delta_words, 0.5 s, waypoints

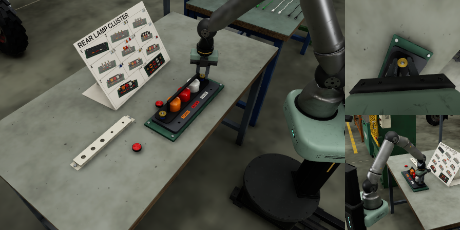R 134 752 953, 0 100 0, 99 0 -11, 26. Base. Camera 810, 0 73 69, 100 -1 0

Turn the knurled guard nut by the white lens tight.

R right 0 cw 61 close 10 B500500500
